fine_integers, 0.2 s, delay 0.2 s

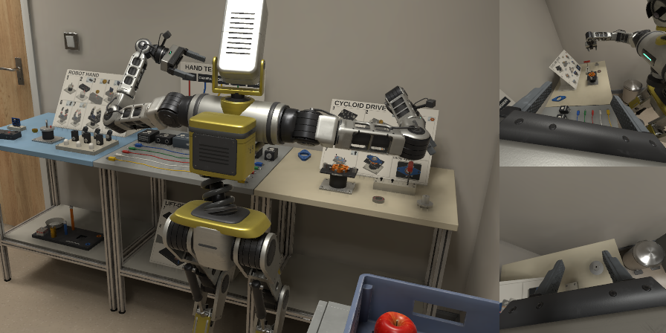R 393 -567 206, 1 -66 -75, -100 -1 -1, 71. L 340 291 404, 19 -94 -28, -90 -6 -43, 110. Base. Camera -1310 -552 704, 88 33 -35, 36 -93 3
39295,-56668,20590,18106,-18038,6830,7086,33988,29098,40409,13170,-17129,14628,11000,0,0,0

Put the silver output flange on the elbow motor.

38511,-56668,18477,20249,-16203,7638,4281,33990,29100,40405,13173,-17126,14627,11000,-3,-1,-1
